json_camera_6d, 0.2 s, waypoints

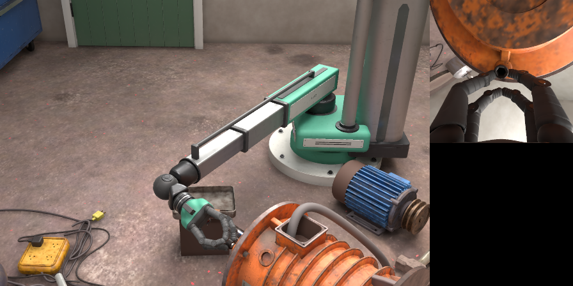R 28 251 1305, 67 52 -53, 65 -76 8, 15, tips 18 -14 145, 18 17 146, -18 6 143, -18 -4 143. Camera 1184, -1 -86 -51
{"arm": {"position": [0.028, 0.251, 1.305], "rotation": [0.363, 0.394, 0.845, 0.646, -0.760, 0.076], "gripper": 0.015, "thumb": [0.018, -0.014, 0.145], "index": [0.018, 0.017, 0.146], "middle": [-0.018, 0.006, 0.143], "ring": [-0.018, -0.004, 0.143]}}

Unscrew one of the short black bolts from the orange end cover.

{"arm": {"position": [0.035, 0.249, 1.311], "rotation": [0.093, 0.650, 0.754, 0.728, -0.561, 0.394], "gripper": 0.001, "thumb": [0.018, -0.005, 0.141], "index": [0.018, -0.002, 0.138], "middle": [-0.018, -0.008, 0.136], "ring": [-0.018, 0.009, 0.136]}}
